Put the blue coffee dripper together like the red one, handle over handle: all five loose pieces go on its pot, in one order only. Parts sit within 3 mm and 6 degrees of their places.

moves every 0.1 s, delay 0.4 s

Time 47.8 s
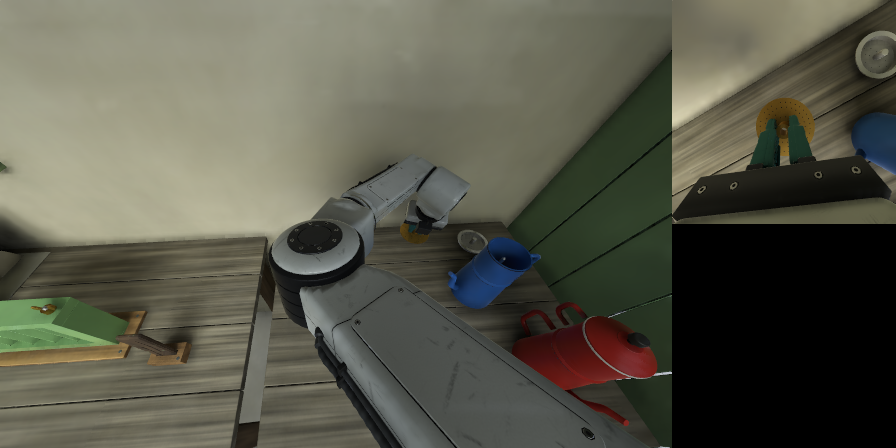C550 R560629353509594533596500472017e495556279 E490550

R536469472499504500500
R538475471500504500500
R539482471500504500500
R536490473
R529497478500502500500
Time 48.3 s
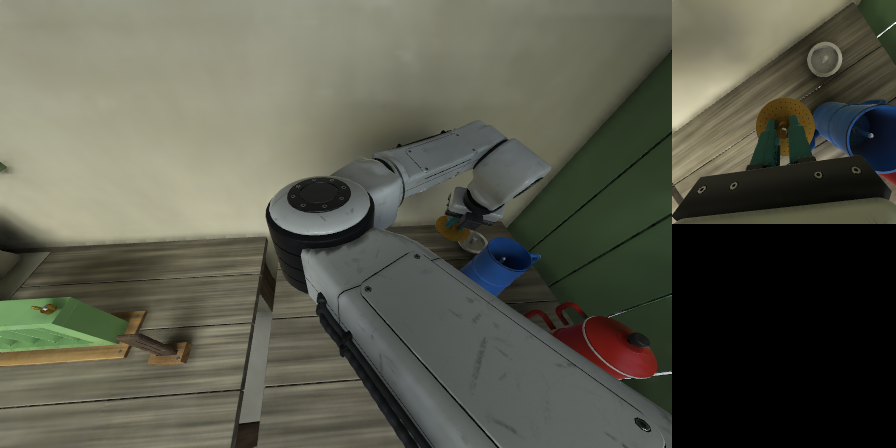C550 R579607339512594532593501464017e498543285 E490550

R518500486
R508501494
R502500498
hold
hold
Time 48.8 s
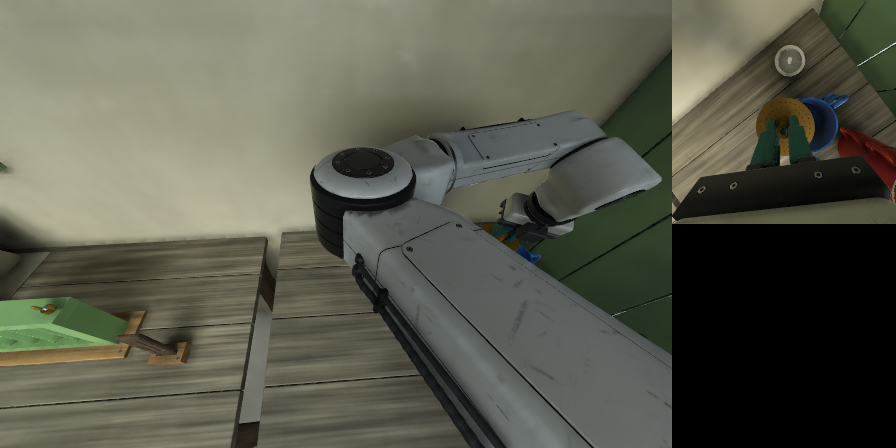C550 R595602327513594532592501460017e506541290 E490550

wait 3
R506501496
R512502492e508499505
R514504490500500499500e510501505
R512506492
R507508495
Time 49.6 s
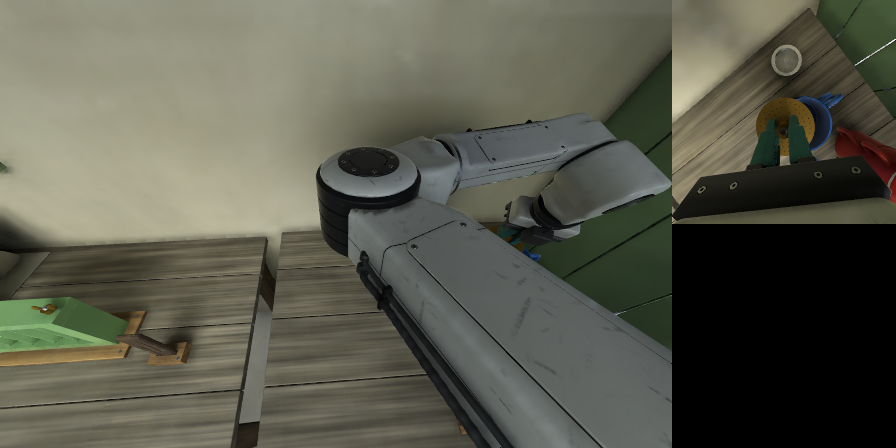C550 R596602326513594532592501460017e507541291 E490550

R504510497
R502511498
R501511499
R500511500
R499511500
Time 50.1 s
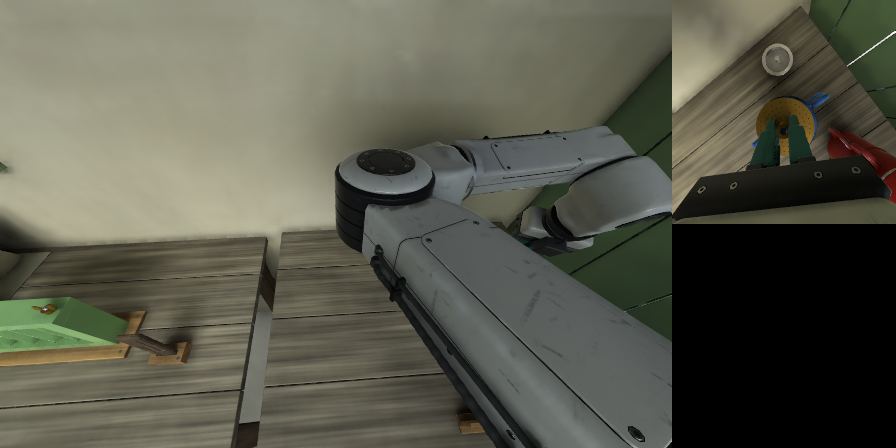C550 R602606322514594532592500460017e511543293 E490550

R499511500
R500511500
R501513500
R500515499
R500516500
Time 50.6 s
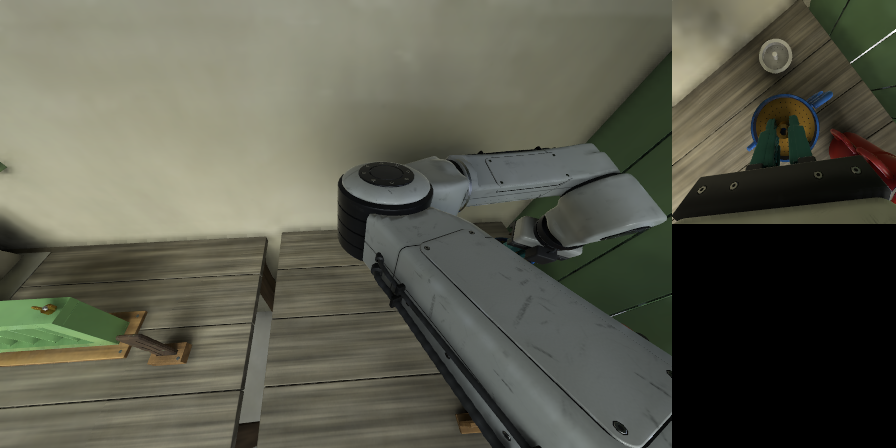C550 R602612322514594532592500460017e512546293 E490550

R500516500
R500513500
R500509499
R500505499
hold
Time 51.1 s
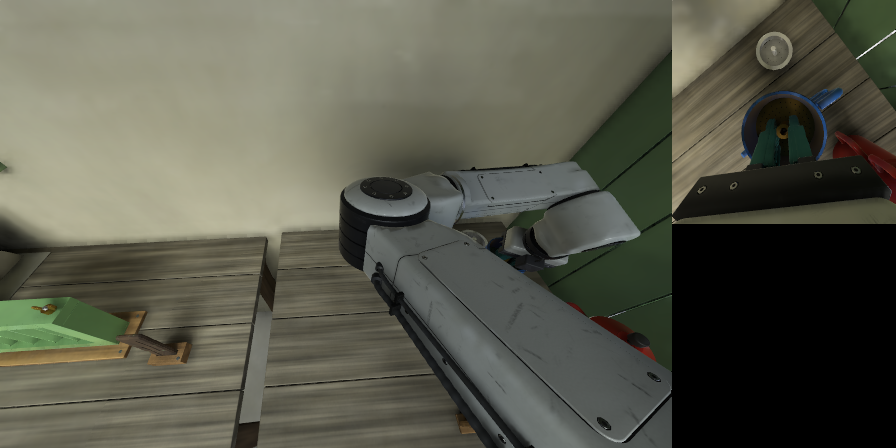C550 R602620322514594532592500460017e513551292 E490550

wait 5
R500499500500500500514
R500499500500500500509
hold
hold
hold
hold
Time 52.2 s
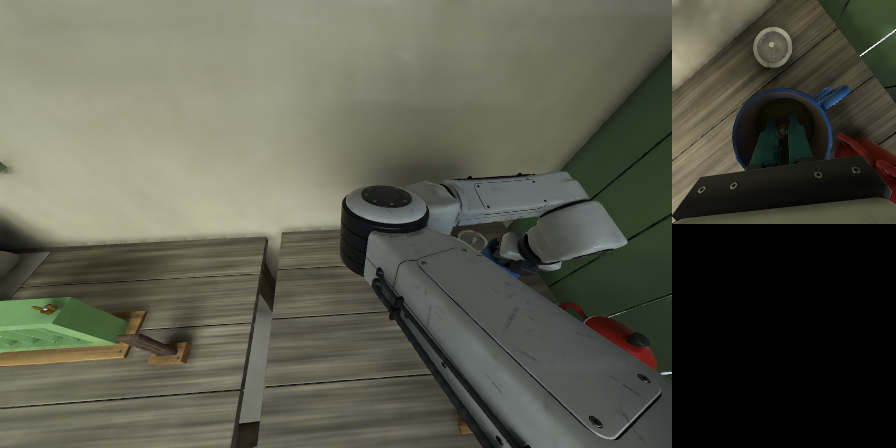C550 R602624322514594532592500460017e513553291 E490550

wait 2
R500489500
R500477500
R500469500
R500466501
R503466507500499500500
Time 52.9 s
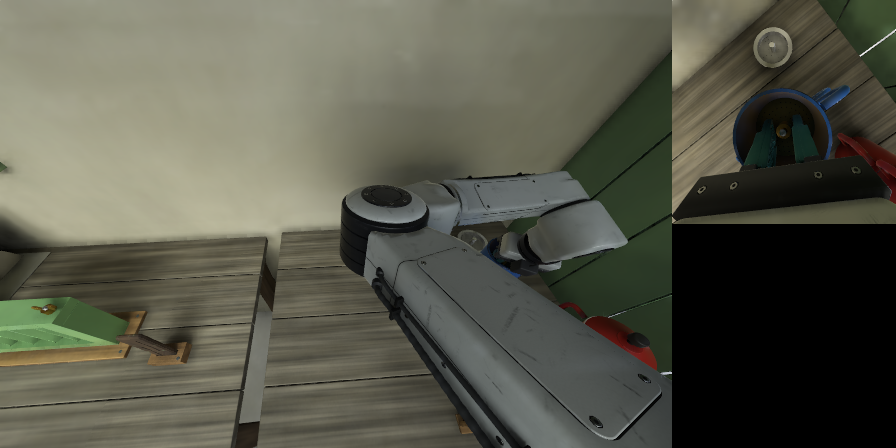C550 R602624322514594532592500460026e513553291 E490550

R507471515500497500500
R513486528501492500500
R518502539502487500500e531498513
R521511545503485500500
R521513547503485500500
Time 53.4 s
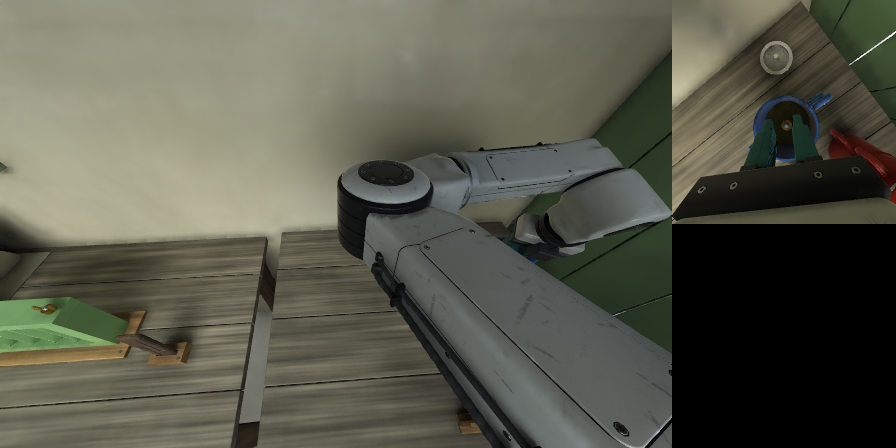C550 R602608323514594532592500460026e512545293 E490550

R520516545503485500500
R519520543503484500500
R516525536503482500500
R513531529504482500500
R509539522504483500500
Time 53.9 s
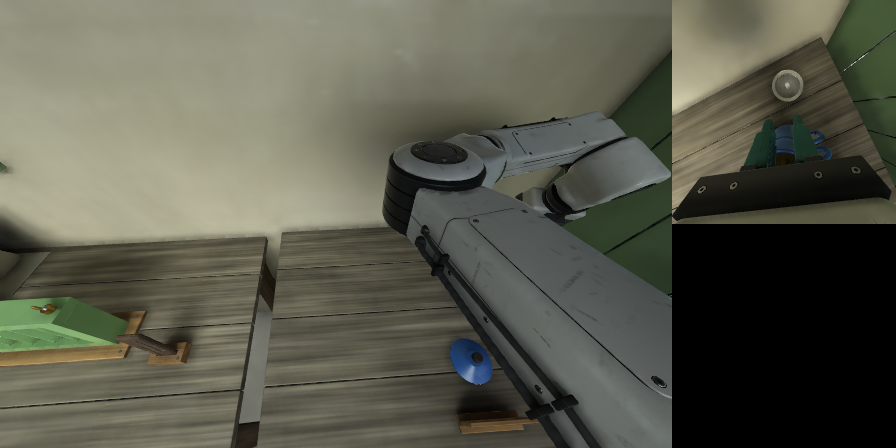C550 R611608343506593537598501481026e528544300 E490550

R506547515504484500500e535520495
R502550507503484500500
R499548501503486500500
R498541497503489500500
R498530496502492500500
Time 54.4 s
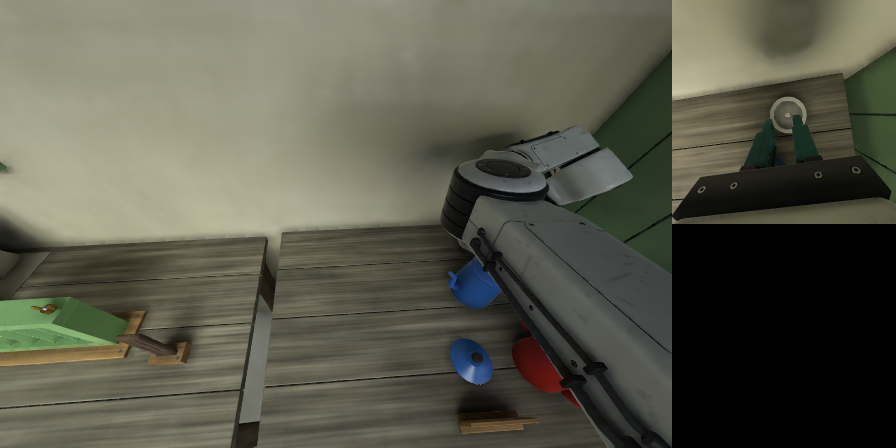C550 R619623361494591541599501513026e550552301 E490550

R498515497501495500500
hold
R500500499
hold
R500500500
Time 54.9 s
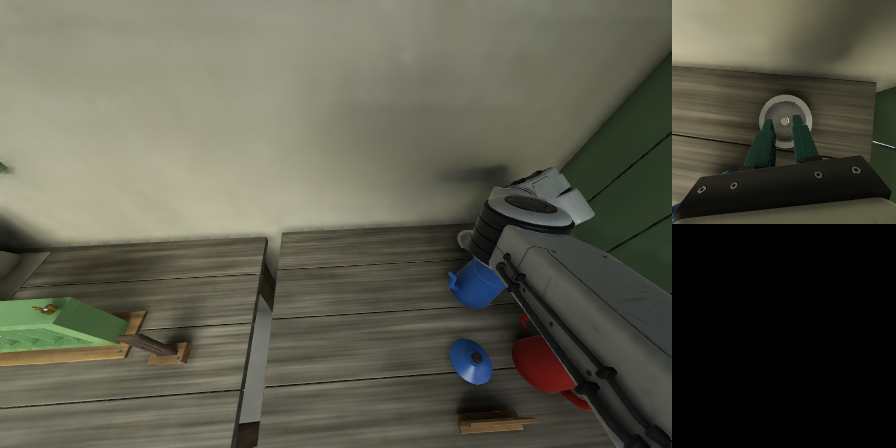C550 R619646362484589542593500535026e563563297 E490550

hold
hold
hold
R499509503
R498519505501501501500
R498524505
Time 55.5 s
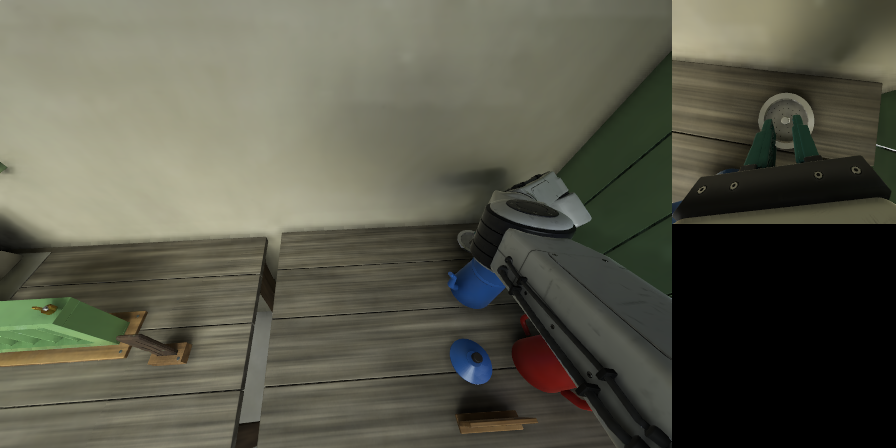C550 R619647362483589542593500537026e563564297 E490550

R499522504500500500500
R499518503
R499512502
R499506501
hold
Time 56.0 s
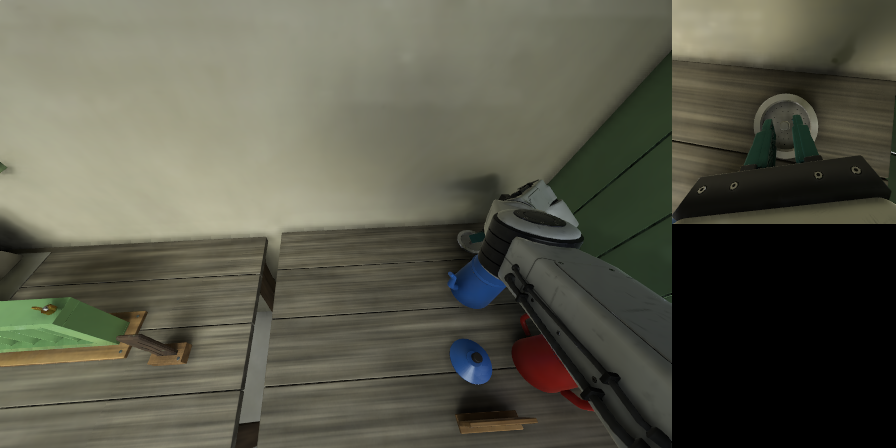C550 R618655364482589543593501536026e567567295 E490550

hold
hold
hold
hold
hold
hold
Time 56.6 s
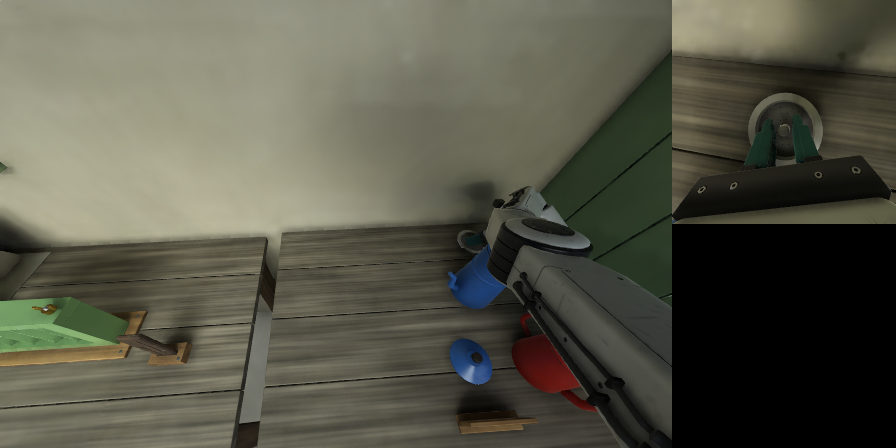C550 R618659365483589543593501537026e571569293 E490550

R500499500500500500474
hold
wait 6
R500498500
R500489500
R500477500500501500500
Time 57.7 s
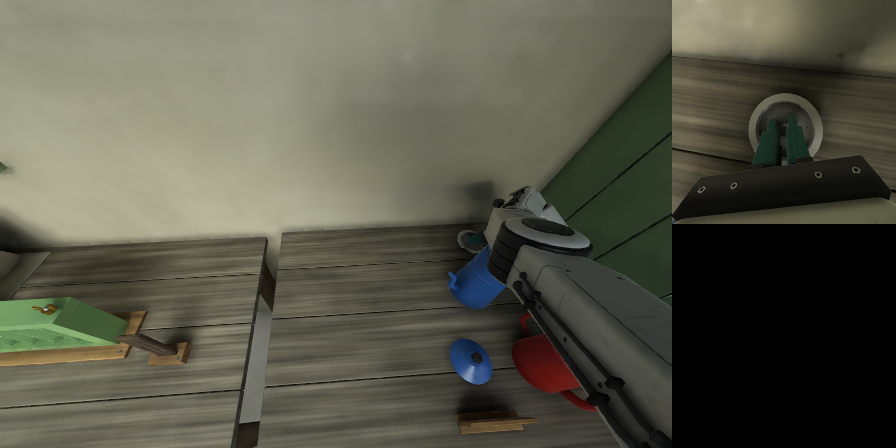C550 R618659365483589543593501537013e571569293 E490550

R500464501500504500500e478482512
R499455502500507500500e473477514
R498448503500509500500e469474513
R497446503500511500500e469473511
R496445502500513500500e471472510
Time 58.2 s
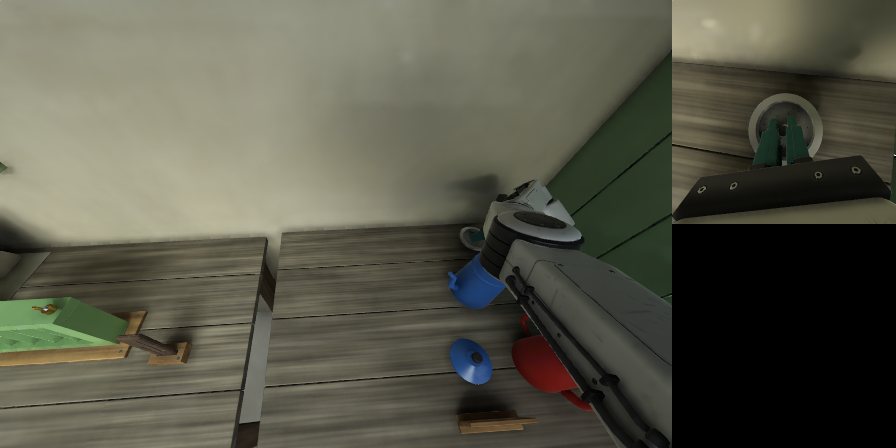C550 R618653365483589543594500535012e568567294 E490550

R496445500499514500500
R493447494499516500500
R489452485500517500500
R485461473500518500500
R482470463500518500500
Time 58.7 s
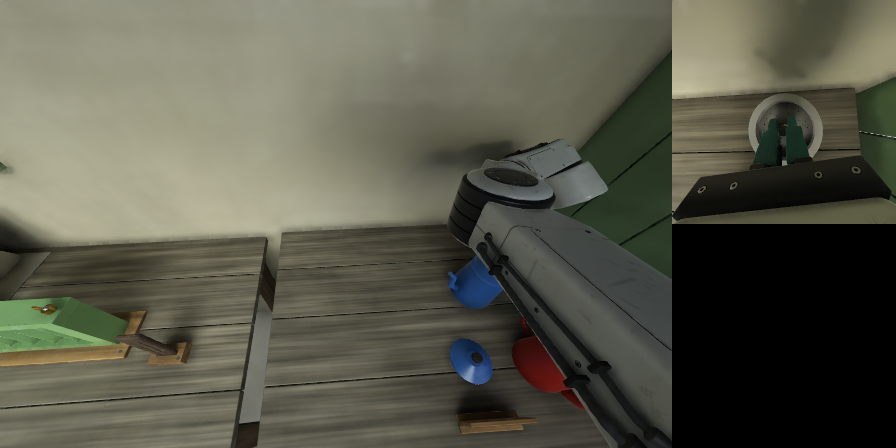C550 R616625366492588546599500516012e552554301 E490550

R479479457499517500500e450487489
R477487453499516500500e452490486
R478493452499515500500e456494484
R480498453499513500500
R483501461500510500500
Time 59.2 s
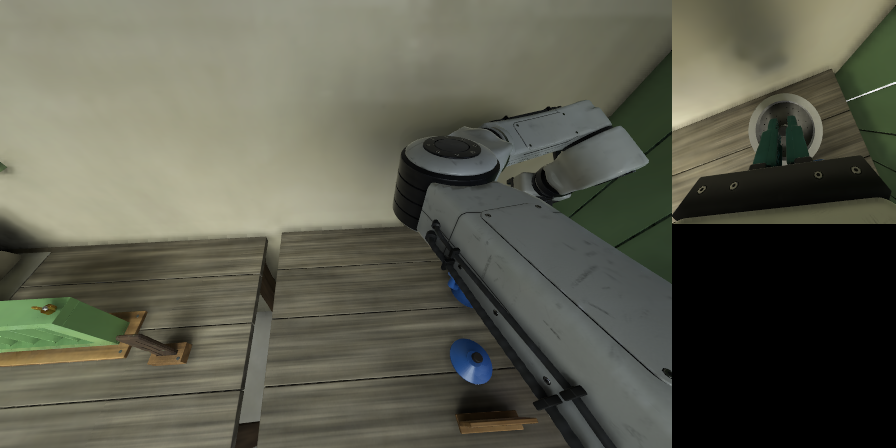C550 R608603351509588546598500481012e524541299 E490550

R487502472500508500500
R494501485
hold
R500500499
hold
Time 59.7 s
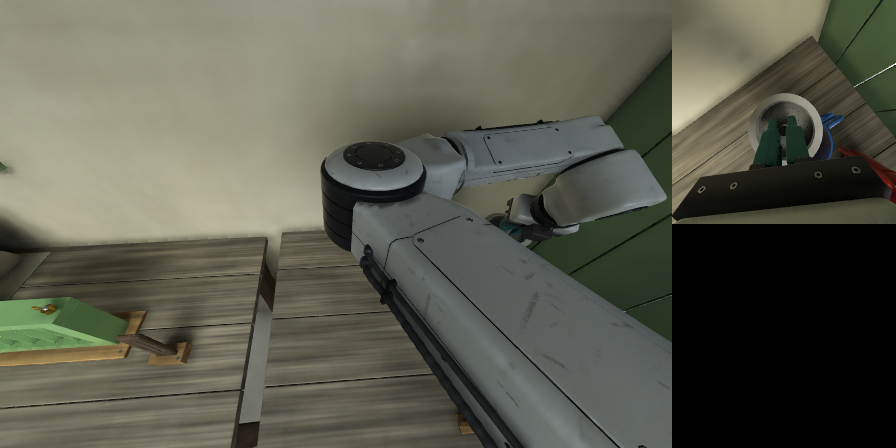C550 R598601330518588543592500462012e508540292 E490550

hold
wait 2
R505500494
R509502488
R510504486
R509506489
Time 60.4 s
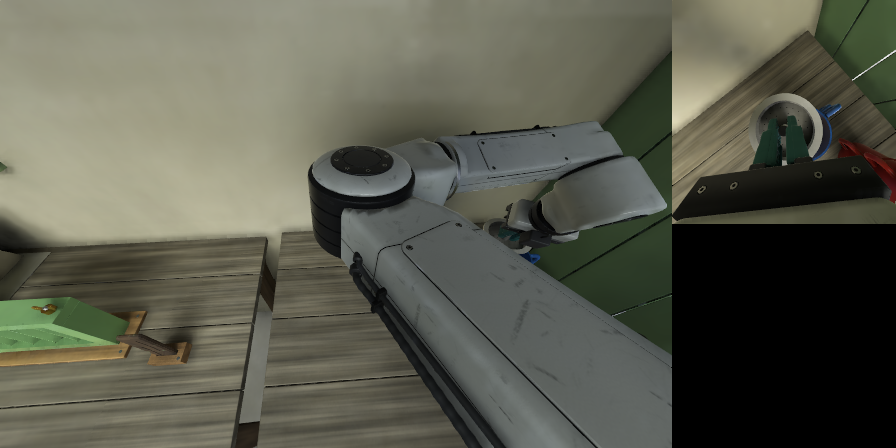C550 R597602328519589542591500459012e505540290 E490550

R506508493
R503510496
R501510498
R500508499
R500507499
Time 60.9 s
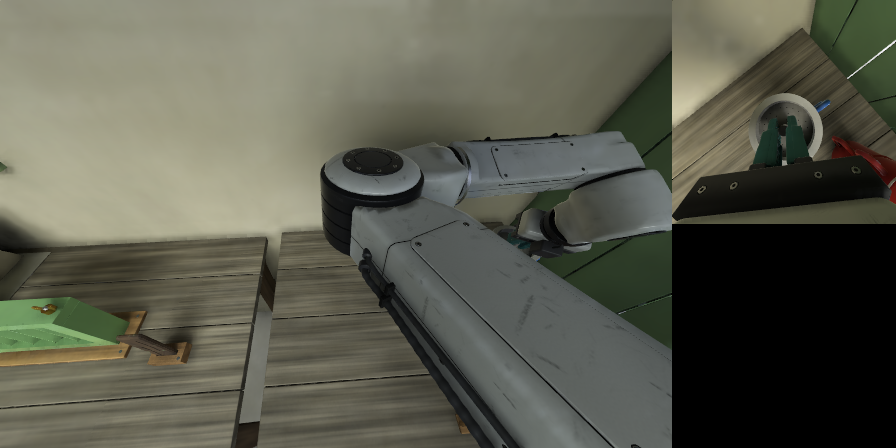C550 R601604323519589543591500460012e508542292 E490550

R500508500
R500508500
R500507500
hold
hold
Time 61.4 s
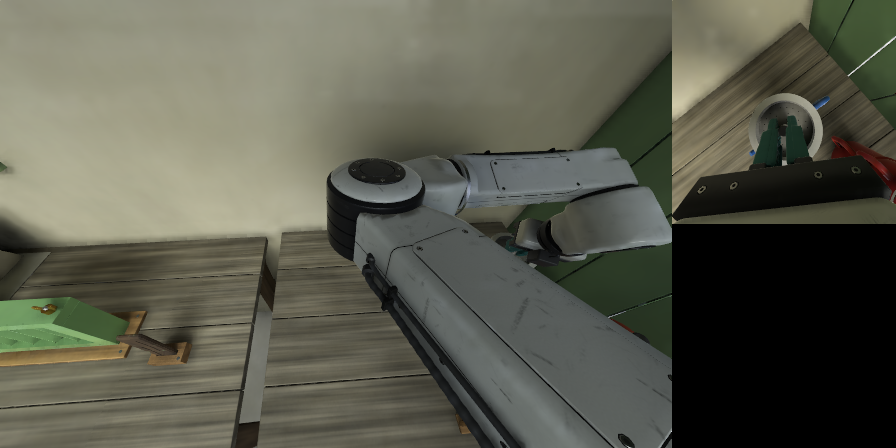C550 R602609322519589542591500460012e509545292 E490550

hold
hold
hold
hold
hold
R500500500500500500524
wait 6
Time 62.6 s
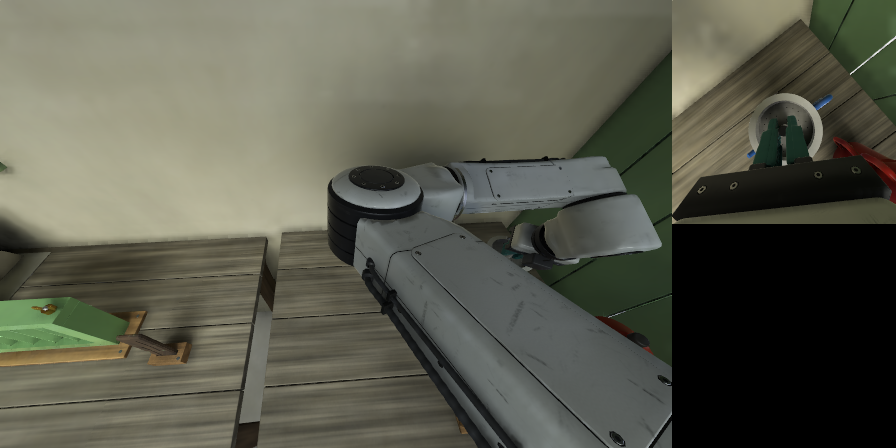C550 R602612322519589542591500459012e509547291 E490550

hold
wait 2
R500488499
R500477498
R497473491
R493477482499501500500
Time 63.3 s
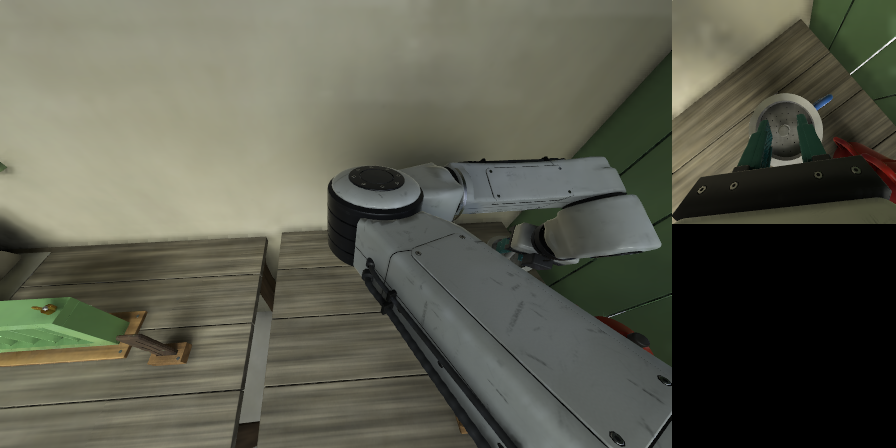C550 R602612322519589542591500460036e509547291 E490550

R488494470499501501500
R484514460498501501500
R483525455498501501500
R482527455498500501500
R483530457498500501500
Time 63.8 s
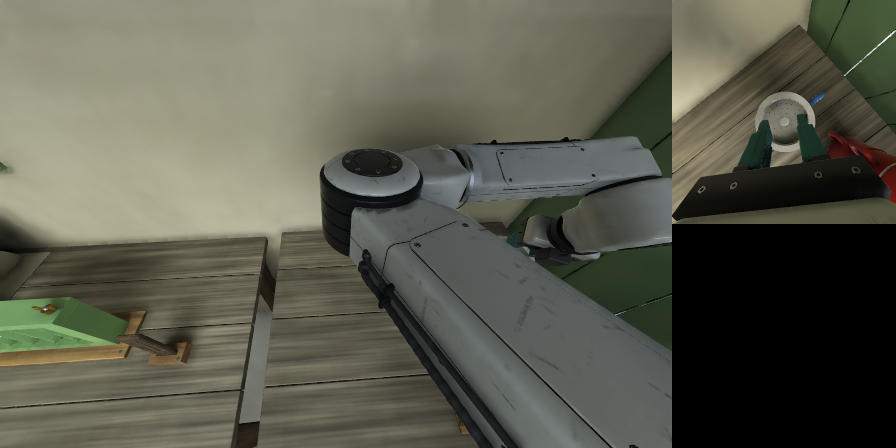C550 R600602318519589542591500459036e507541291 E490550

R484533459498501501500
R485536461498501501500
R486538464498501501500
R487539467498501501500
R488538470498501501500
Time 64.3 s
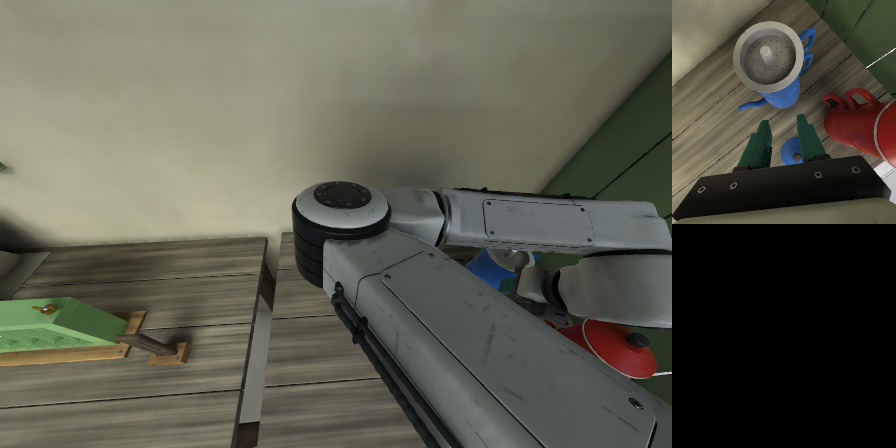C550 R592614296518590539591500458036e500549285 E490550

R491532476498500501500
R494524483
R496513491499500501500
R498504497
hold
